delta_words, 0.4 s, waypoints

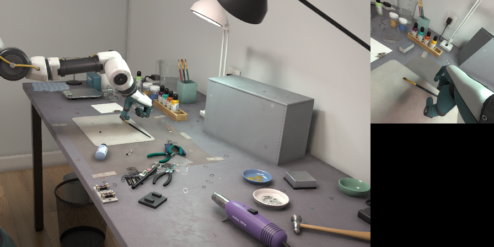R -133 525 1525, -13 98 17, 80 0 60, 29, tips 15 17 107, 16 77 108, 6 43 73, -9 40 65, -22 39 59. Base. Camera 1313, 3 33 95, 100 -8 0

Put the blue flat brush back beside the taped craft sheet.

R left 42 up 45 near 15 tipaway 0 open 1t500500500i500500500m500500500r500500501l501500501
